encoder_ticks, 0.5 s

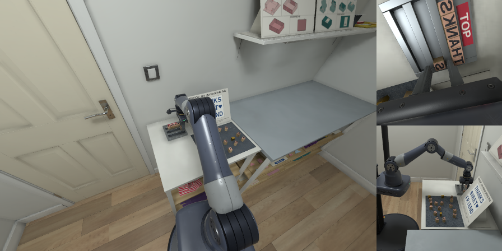R joints -7 64 46 0 69 -95, 678 81 49, 1 0 -100, 98 22 1, 34. Torso joints 475. Base. Camera 23 141 702, 70 -11 -70, -16 -99 0
1964,2774,2573,2050,2837,962,34,475,0,0,2048

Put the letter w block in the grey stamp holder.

2038,2605,2843,2046,2736,1169,34,475,0,0,2048
